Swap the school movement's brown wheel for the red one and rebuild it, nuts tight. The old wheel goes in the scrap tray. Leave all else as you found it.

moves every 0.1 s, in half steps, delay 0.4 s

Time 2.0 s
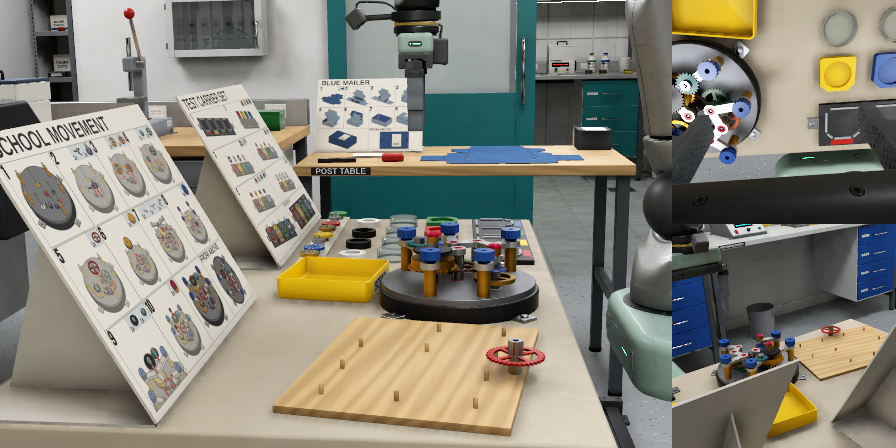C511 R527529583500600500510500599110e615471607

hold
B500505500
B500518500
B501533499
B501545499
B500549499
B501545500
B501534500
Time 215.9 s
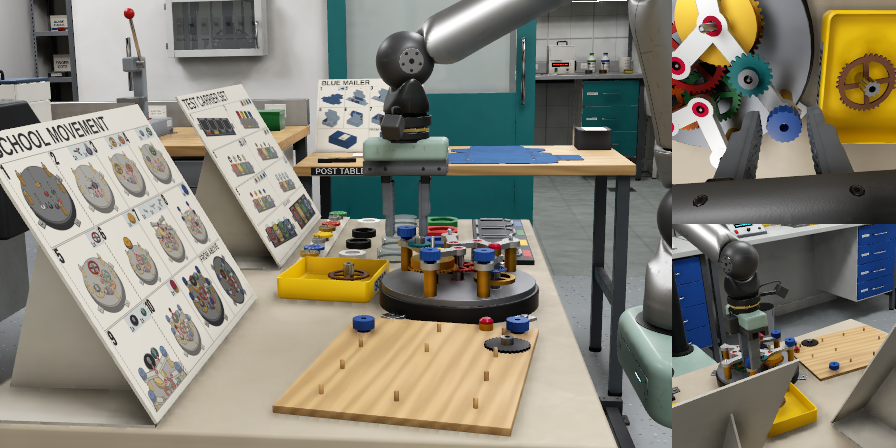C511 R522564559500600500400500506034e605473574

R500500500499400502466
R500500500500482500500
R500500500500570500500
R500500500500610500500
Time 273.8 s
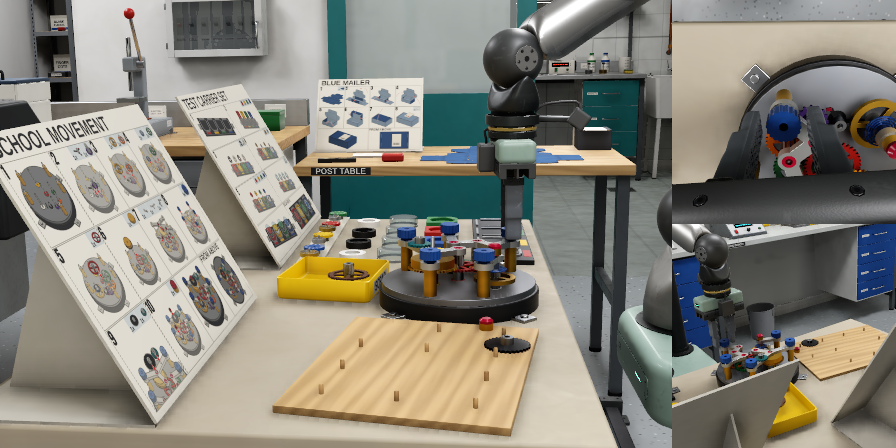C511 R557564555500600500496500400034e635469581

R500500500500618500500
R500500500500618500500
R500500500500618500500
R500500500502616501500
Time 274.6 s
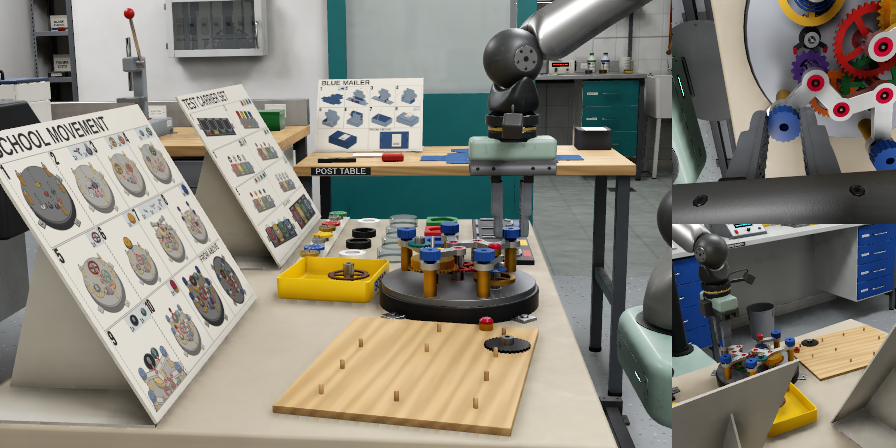C511 R557564555500600500402500519023e636469579

R502498501500618500500
R502498501500618500500
R502498501500618500500
R500498500500616500500
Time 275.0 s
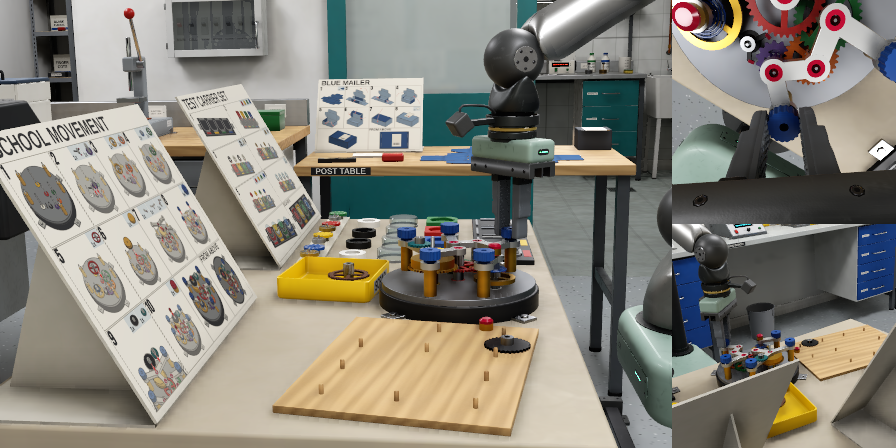C511 R557564555500600500453500588022e637469577

R501498498500616500500
R501498498500618500500e506504479
R500498500500618500500
R500498500500618500500
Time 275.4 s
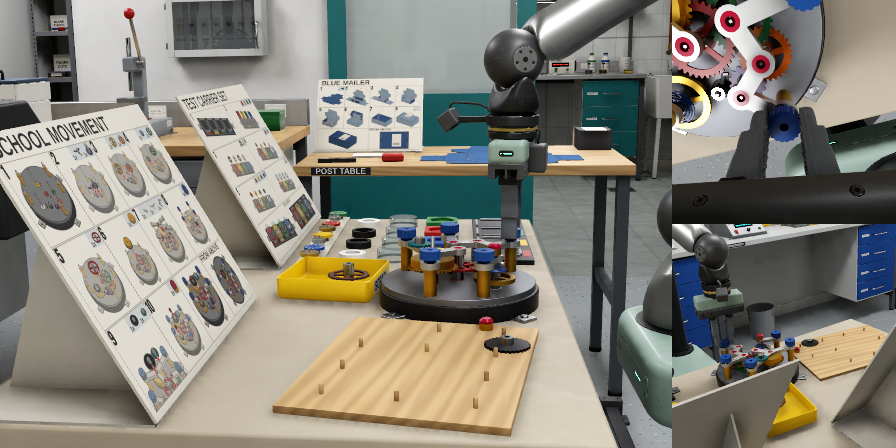C511 R557564555500600500541500591022e638470575

R500498500500616500500
R500498500500616500500
R500498500500600500512e509506469
R500498500500518500500
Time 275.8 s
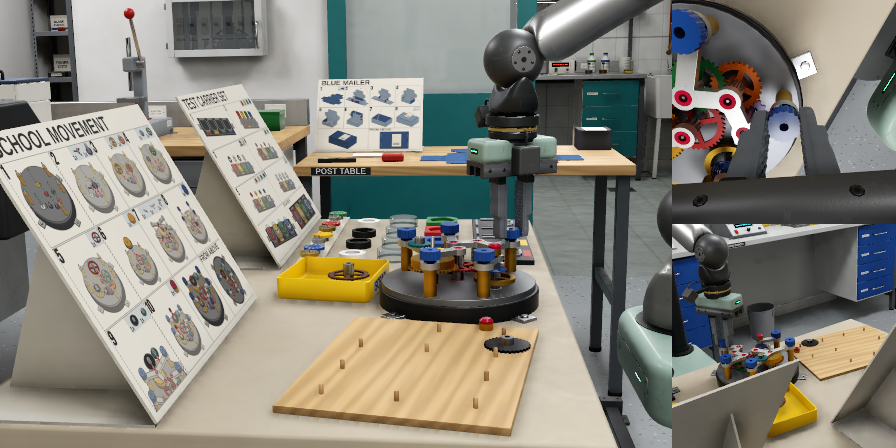C511 R557564555500600500597500525022e639470571

R500498500500430500500
R500500500500390500500
R501500498500382500500
R500502500500382500500
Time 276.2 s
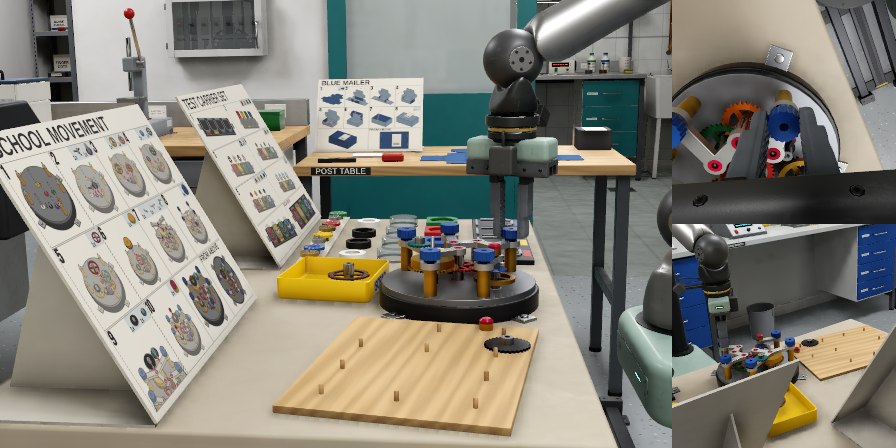C511 R557564555500600500583500444033e640471566

R499502502500382500500
R500500500500384500500
R500498500500384500500
R500500500501382498500
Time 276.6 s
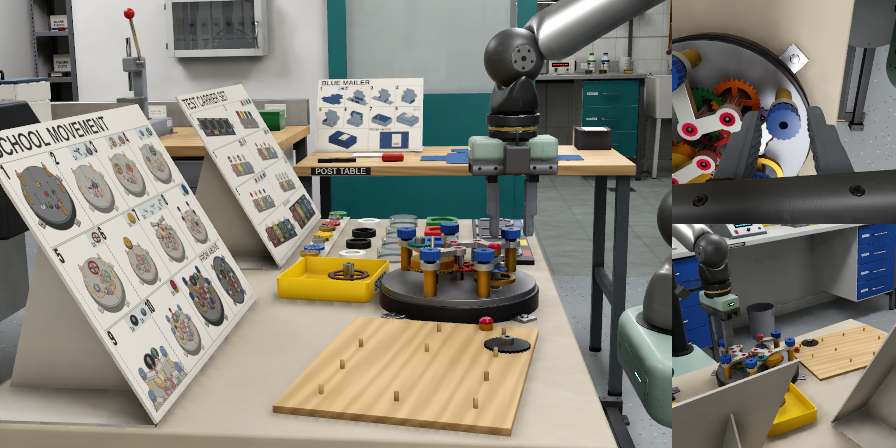C511 R557564554500600500599500510034e639470571

R500500500501382498500
R500500500500384500500
R502500501500384500500
R500500500500382500500
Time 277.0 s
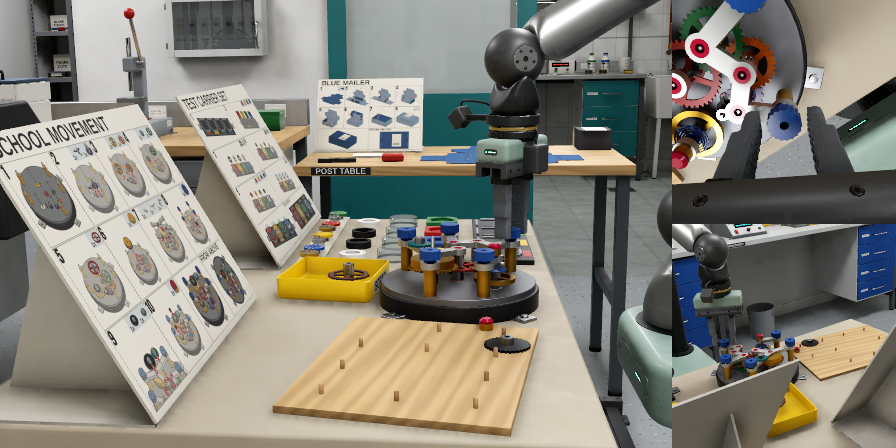C511 R557564555499600500554500584034e638470575

R500500500500382500500
R500500500500384500500
R500500500500384500500
R500500500500382500500
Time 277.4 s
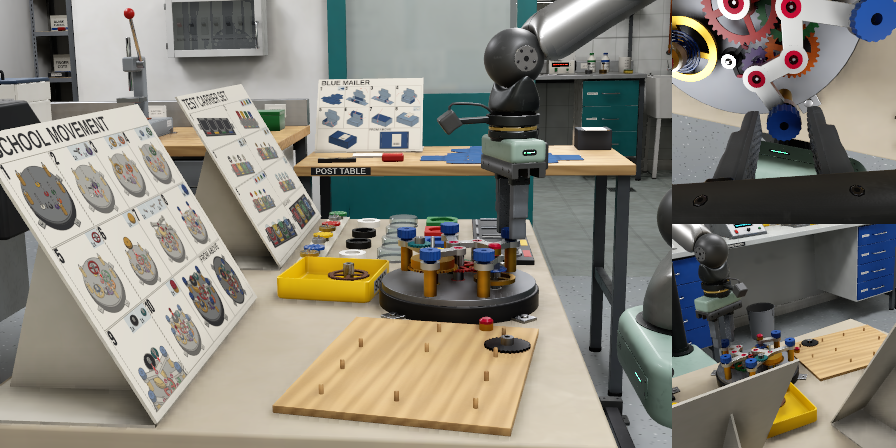C511 R557564555500600500479500598034e637470577

R500500500500382500500
R500500500500384500500
R500500500500384500500
R500500500500382500500
